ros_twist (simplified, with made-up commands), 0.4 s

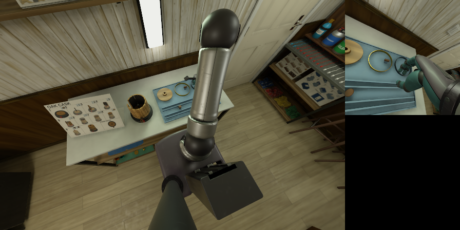R 493 -236 216, 1 0 -100, 93 -36 1, 23, tips 15 27 125, 24 66 126, 7 66 125, -10 40 66, -21 40 59. Base. Camera 0 131 919, 41 -15 -90, -35 -94 0

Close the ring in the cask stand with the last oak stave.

twist: {linear: {x: -0.009, y: -0.199, z: -0.006}, angular: {x: 0.00, y: -0.01, z: 0.42}}
gripper: {position: 0.023}
thumb: {thumb_x: 0.000, thumb_y: 0.000, thumb_z: 0.000}
index: {index_x: 0.000, index_y: 0.000, index_z: 0.000}
middle: {middle_x: 0.000, middle_y: 0.000, middle_z: 0.000}
ring: {ring_x: 0.000, ring_y: 0.000, ring_z: 0.000}
little: {little_x: 0.000, little_y: 0.000, little_z: 0.000}
cmd_vel: {linear: {x: 0.000, y: 0.000}, angular: {z: 0.000}}
